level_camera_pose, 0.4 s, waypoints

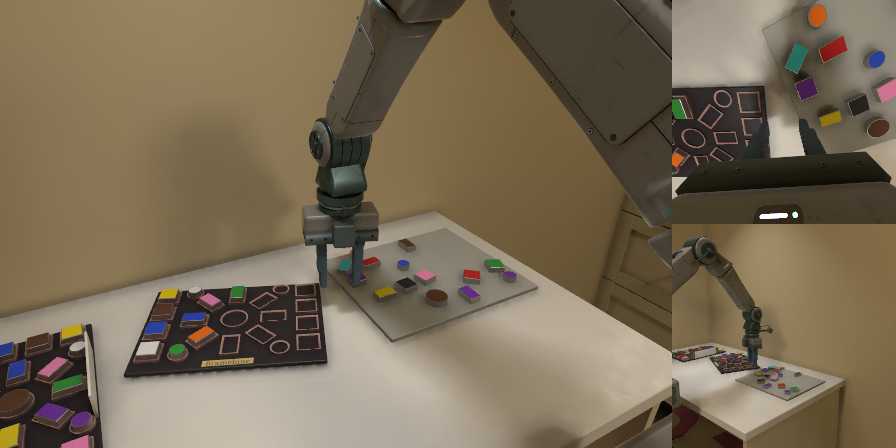R 3 416 643, -1 100 -1, 99 1 15, 42. Base. Camera 469, 0 45 89, 100 1 0
R501604411499600499599501515042 B500500500

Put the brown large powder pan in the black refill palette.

R535606409499600499598501520042
